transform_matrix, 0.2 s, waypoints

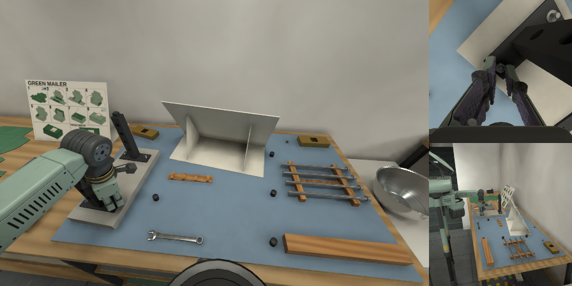R 502 335 71, 3 18 -98, 77 62 14, 13. Base. Camera 240 3 556, 75 3 -66, 3 -100 0
matrix: -0.639 0.769 0.027 0.502 0.759 0.625 0.183 0.335 0.124 0.137 -0.983 0.071; gripper: 0.013
base: 0.000 0.000 0.000

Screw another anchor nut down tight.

matrix: -0.247 0.969 0.028 0.501 0.955 0.239 0.177 0.335 0.165 0.070 -0.984 0.071; gripper: 0.012
